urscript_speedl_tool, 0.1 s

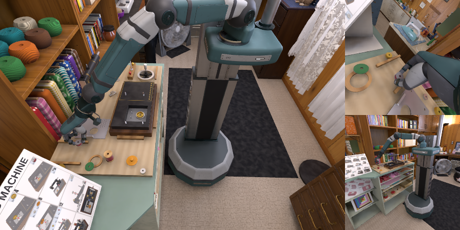R -373 664 432, 0 99 -10, -94 -3 -35, 9, tips 16 30 124, 16 63 125, 7 44 64. Base. Camera 1606, 2 75 66, 100 -2 0

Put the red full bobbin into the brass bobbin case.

speedl(in_tool([-0.011, -0.111, -0.150, 0.01, 0.03, 0.02]), a=5)
rq_move(255)
set_thumb([0.000, 0.000, 0.000])
set_index([0.000, 0.000, 0.000])
set_middle([0.000, 0.000, 0.000])
set_base([0.000, 0.000, 0.00])
